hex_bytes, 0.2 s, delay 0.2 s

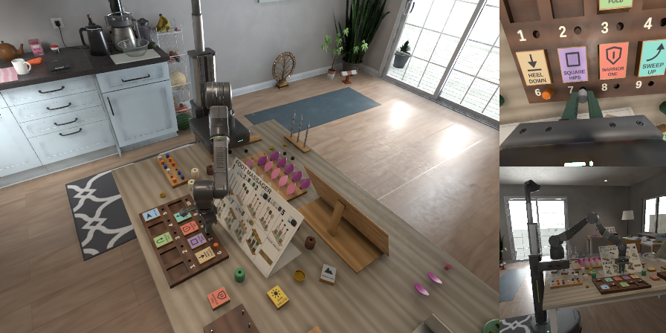R -150 975 737, 0 100 1, -54 0 84, 18. Base. Camera 1042, 2 65 76, 100 -3 0

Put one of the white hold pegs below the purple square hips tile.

8017FD819800800800FFF800800800
